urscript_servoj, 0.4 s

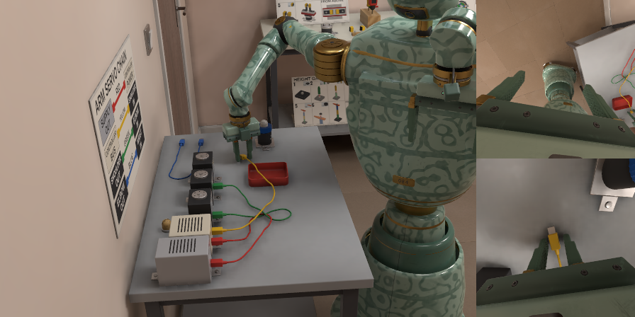R joints 93 133 -117 127 95 -73 146, 139 -525 16, -2 2 -100, -78 63 3, 30. L joints 145 34 -108 105 161 -109 100, 437 145 347, 0 0 -100, 0 -100 0, 110. Torso joints 259. Base. Camera 1422 345 829, -73 -50 -47, -54 84 -6
servoj([1.6287, 2.3145, -2.0384, 2.2161, 1.6552, -1.2819, 2.5521]) # right
rq_move(186) # right
servoj([2.5323, 0.6021, -1.8905, 1.8348, 2.8145, -1.9018, 1.7384]) # left
rq_move(0) # left
set_torso([0.259])
set_base([0.000, 0.000, 0.0000])

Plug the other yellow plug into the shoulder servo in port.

servoj([1.6289, 2.3122, -2.0407, 2.2145, 1.6530, -1.2796, 2.5441]) # right
rq_move(255) # right
set_base([0.000, 0.000, -0.0006])
